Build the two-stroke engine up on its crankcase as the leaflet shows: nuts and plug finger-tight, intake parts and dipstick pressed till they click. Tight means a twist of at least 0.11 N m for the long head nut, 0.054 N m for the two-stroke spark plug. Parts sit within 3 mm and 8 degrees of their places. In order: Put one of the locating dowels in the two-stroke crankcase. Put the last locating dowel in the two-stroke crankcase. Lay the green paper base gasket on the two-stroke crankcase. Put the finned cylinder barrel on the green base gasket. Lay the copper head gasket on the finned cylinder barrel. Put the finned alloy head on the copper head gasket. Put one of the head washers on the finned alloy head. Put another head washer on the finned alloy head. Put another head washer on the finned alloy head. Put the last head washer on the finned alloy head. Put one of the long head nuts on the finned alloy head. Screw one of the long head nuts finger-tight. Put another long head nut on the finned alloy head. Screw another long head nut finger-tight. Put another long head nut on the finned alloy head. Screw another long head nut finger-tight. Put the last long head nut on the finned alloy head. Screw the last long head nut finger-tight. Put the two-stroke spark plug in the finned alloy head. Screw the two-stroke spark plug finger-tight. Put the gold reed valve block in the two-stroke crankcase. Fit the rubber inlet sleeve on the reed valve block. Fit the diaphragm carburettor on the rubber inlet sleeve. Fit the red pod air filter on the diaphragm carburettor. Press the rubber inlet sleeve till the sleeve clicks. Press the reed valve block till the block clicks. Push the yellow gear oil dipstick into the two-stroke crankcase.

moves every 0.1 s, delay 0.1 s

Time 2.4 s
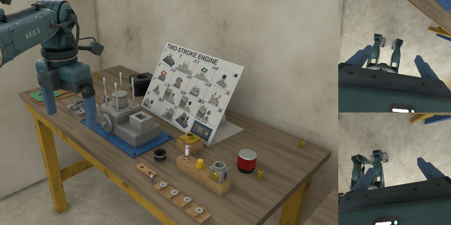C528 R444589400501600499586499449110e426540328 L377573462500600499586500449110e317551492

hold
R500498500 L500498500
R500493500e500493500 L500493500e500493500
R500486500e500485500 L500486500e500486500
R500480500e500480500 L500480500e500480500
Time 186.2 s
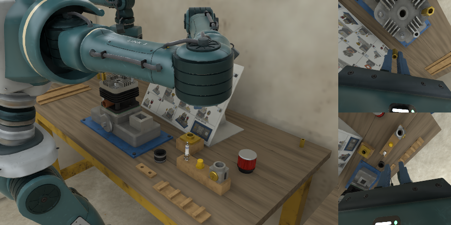C528 R516598435501600500510500401022e510547361 L460599529499600501401499516013e395539564

L513495454500469500500
L511504462500475500500e529496486
L507511477499484500500e519500490
L504512489499492500500
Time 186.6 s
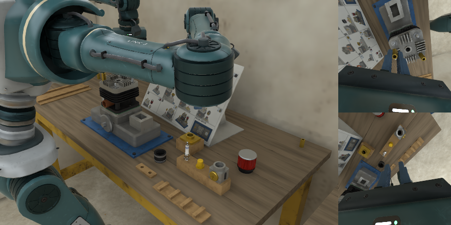C528 R516598435501600500510500401022e510547361 L465599513499600501402499479013e407537559

L501508497500497500500
L500503500500499500500
hold
hold
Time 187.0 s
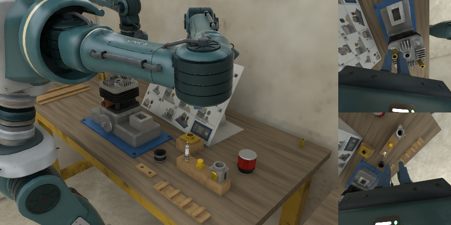C528 R516598435501600500510500401022e510547361 L465601512499600500403499477013e408538559

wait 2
L500503503500500499500
L499506506
L499507504
L500506501
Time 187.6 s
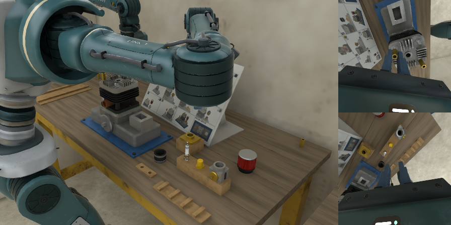C528 R516598435501600500510500401022e510547361 L465603514500600500403500477013e407539559

L501505500
L500505500
L500505500
L500505500
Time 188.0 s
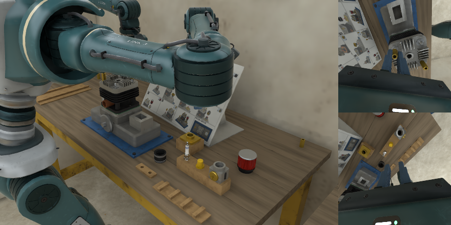C528 R516598435501600500510500401022e510547361 L465605514500600500403500477013e407541559

L500503500
hold
hold
hold
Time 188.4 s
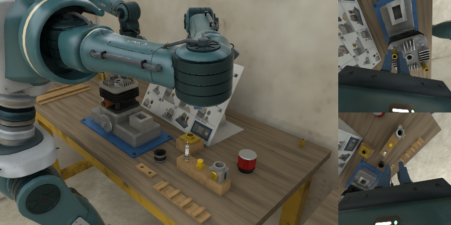C528 R516598435501600500510500401022e510547361 L465606514500600500403500477013e407541559

L500500501500512499500
L500500501500525499500
L500500501500540500500
L500500501500551500500
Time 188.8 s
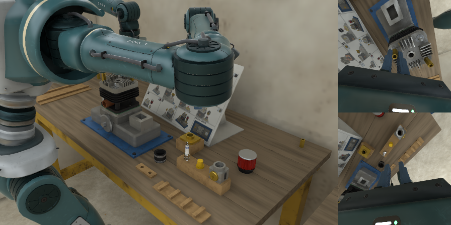C528 R516598435501600500510500401022e510547361 L465606514500600500401500510013e407542560

L500500500500556499500
L501500500500556499500
L501500500500558500500e500499500
L501500500500557499500
